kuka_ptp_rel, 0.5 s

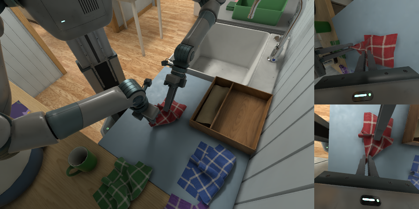R joints 67 17 -102 104 -112 68 -21, 447 48 48, -9 19 -98, 92 38 -1, 9. L joints 33 56 -75 123 47 -41 89, 435 143 47, 24 -57 -79, -30 73 -62, 9. Torso joints 880. Base. Camera 802 -78 669, -54 25 -81, 55 83 -11

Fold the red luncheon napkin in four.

R: PTP_REL {A1 -0.58, A2 0.44, A3 -0.29, A4 -0.84, A5 -0.31, A6 -0.72, A7 -1.03}
R: GRIP(6.4)
L: PTP_REL {A1 -0.56, A2 -1.26, A3 -0.02, A4 -1.41, A5 -0.62, A6 0.25, A7 -0.22}
L: GRIP(5.2)
